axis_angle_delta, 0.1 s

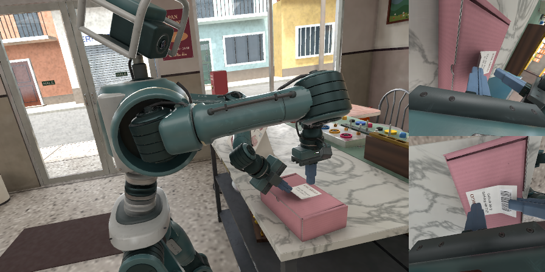R 503 -77 121, 2 2 -100, -100 -7 -2, 0. L 421 -72 106, 71 5 -70, 70 6 71, 0. Base. Camera 57 -689 530, 17 94 -30, 97 -21 -11

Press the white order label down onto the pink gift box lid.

right position: 0.0 1.1 -2.8; rotation: 0.85 -0.53 0.01 0.3; gripper: 0.0
left position: 0.0 0.0 0.0; rotation: 0.36 0.92 -0.14 0.1
base: 0.0 0.0 0.0
